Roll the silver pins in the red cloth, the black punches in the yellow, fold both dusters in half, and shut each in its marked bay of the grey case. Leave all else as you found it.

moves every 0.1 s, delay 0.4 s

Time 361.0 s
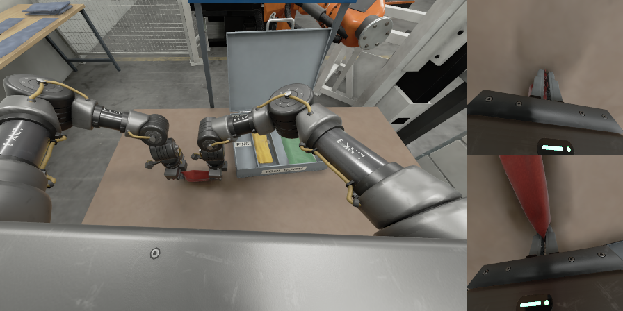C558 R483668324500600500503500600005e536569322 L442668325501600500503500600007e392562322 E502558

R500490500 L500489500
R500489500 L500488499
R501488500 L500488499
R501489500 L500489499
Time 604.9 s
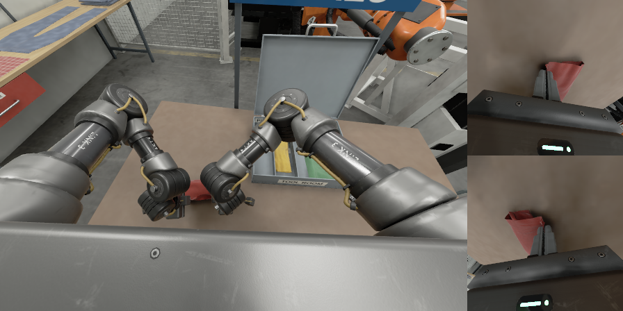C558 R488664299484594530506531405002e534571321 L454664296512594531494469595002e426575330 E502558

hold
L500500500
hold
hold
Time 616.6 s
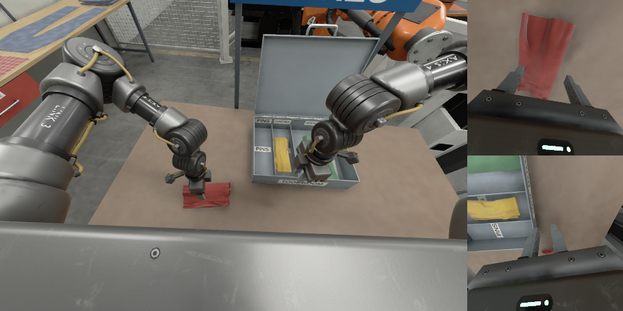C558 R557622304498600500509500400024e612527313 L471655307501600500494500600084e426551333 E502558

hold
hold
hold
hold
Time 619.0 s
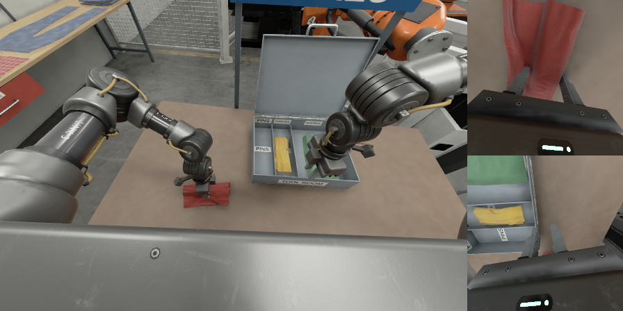C558 R563619305500600500510500401024e618525309 L472668309500600500495500600055e426565332 E502558

hold
L500501502501500500491
L500501502
L500500502
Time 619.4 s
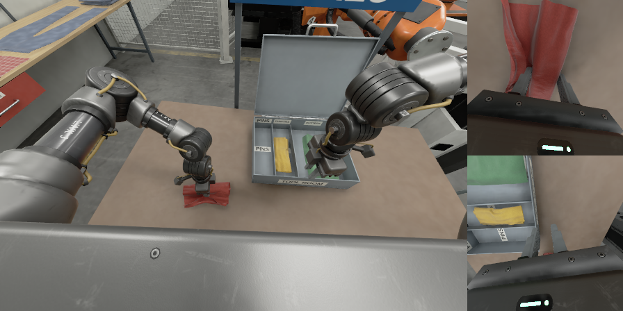C558 R563619305500600500510500401024e618525309 L472668310500600499495501600049e426565332 E502558

L499500502
L499501503500500500490
L500501502
L500501502
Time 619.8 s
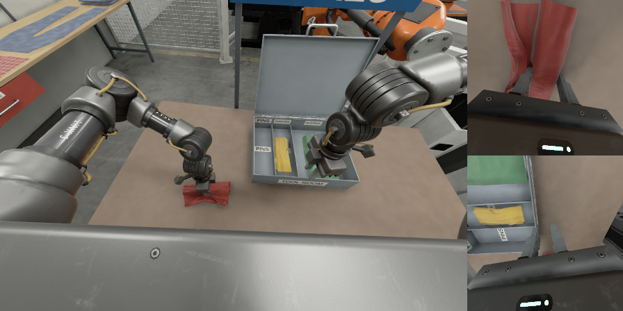C558 R563619305500600500510500401024e618525309 L472668311500600500495500600048e426565332 E502558

L500501502
hold
L500500502
L499500503
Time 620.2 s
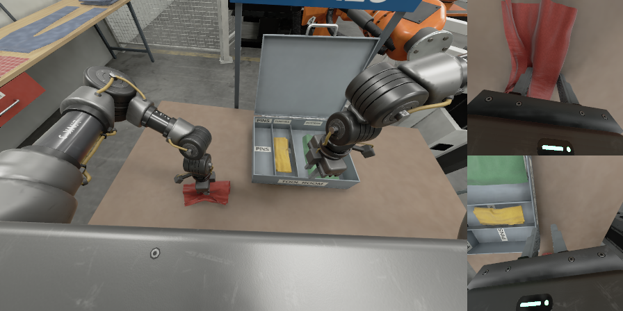C558 R563619305500600500510500401024e618525309 L472668311500600499495501600049e425565332 E502558

hold
L500501501
hold
hold
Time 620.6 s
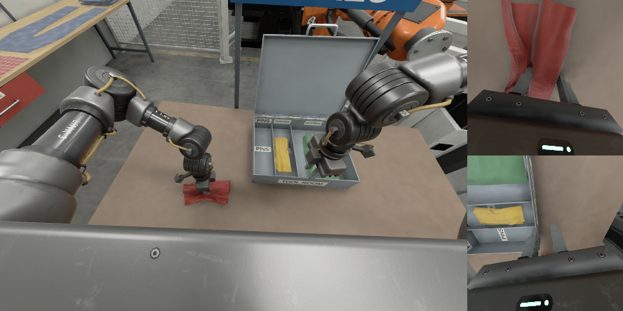C558 R563619305500600500510500401024e618525309 L472668312500600500495500600049e425564332 E502558

hold
hold
hold
hold
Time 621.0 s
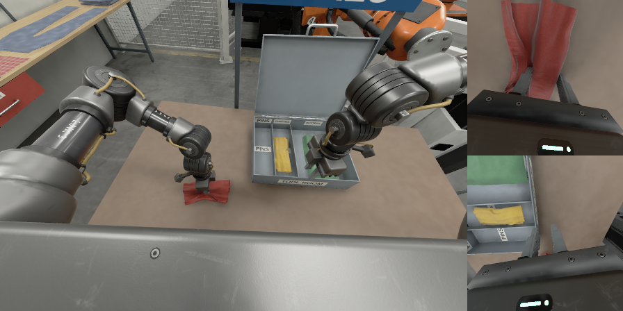C558 R563619305500600500510500401024e618525309 L472668312500600500495500600049e425564332 E502558

hold
hold
hold
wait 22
L499500500500500500510
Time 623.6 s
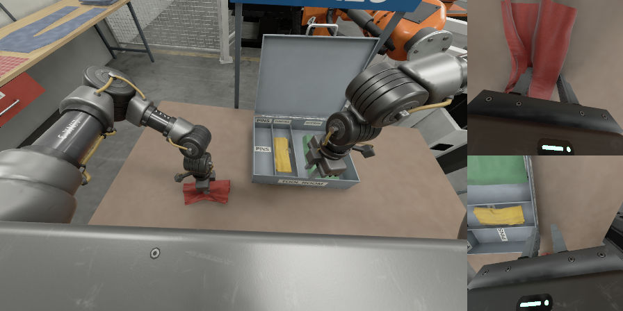C558 R563619305500600500510500401024e618525309 L472668313500600500495500600048e425564332 E502558

L499500501500500501504
L500498501
L500496500
hold
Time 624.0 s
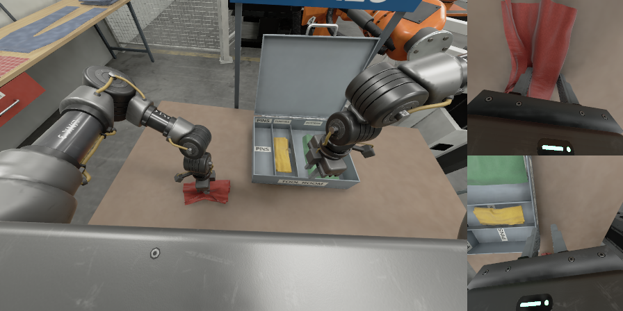C558 R563619305500600500510500401024e618525309 L472668313500600500495500600054e425564332 E502558

hold
hold
L500500500500500500490
L500499500500500500490
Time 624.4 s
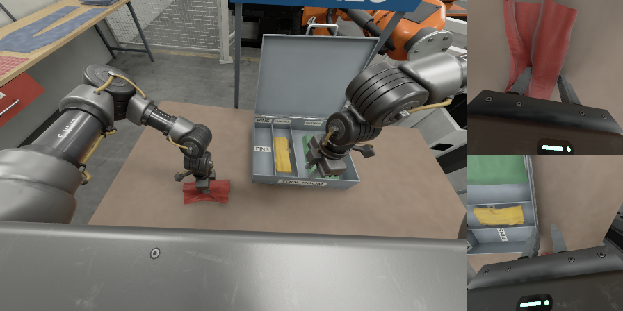C558 R563619305500600500510500401024e618525309 L472667313499600500495500600053e425563332 E502558

L500500500500500500490
L500500500500500500490
L500500500501500500490
hold
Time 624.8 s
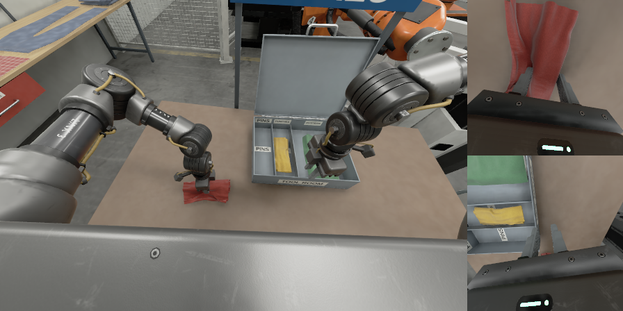C558 R563619305500600500510500401024e618525309 L472667313499600500495500600049e425563332 E502558

hold
hold
hold
L500501500
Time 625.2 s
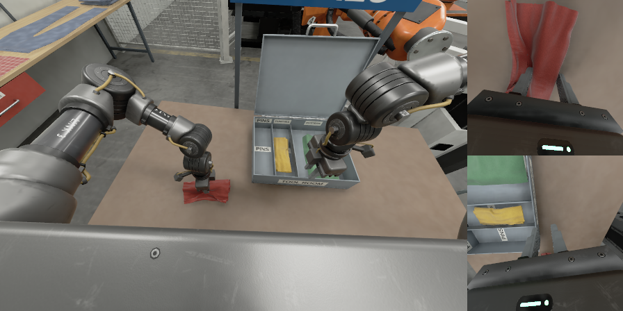C558 R563619305500600500510500401024e618525309 L472667313499600501495499600048e426563332 E502558

hold
hold
L500502499499500499500
hold
